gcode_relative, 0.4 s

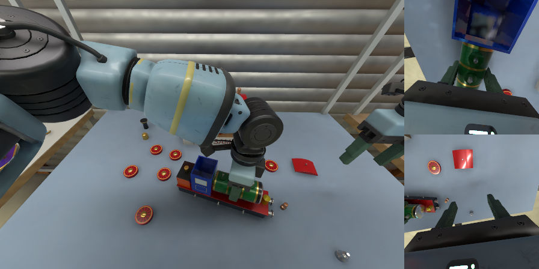R 441 -363 180, 0 1 -100, 0 -100 -1, 70. L 414 -79 80, -8 3 -100, 96 -27 -8, 54. Base. Camera 223 4 449, 73 3 -69, 4 -100 0

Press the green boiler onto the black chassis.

T1 G91 G1 X0.0 Y0.0 Z0.0 A0.0 B0.0 C0.0 S70.4
T2 G91 G1 X0.0 Y-0.3 Z-9.7 A0.0 B0.0 C0.0 S44.2
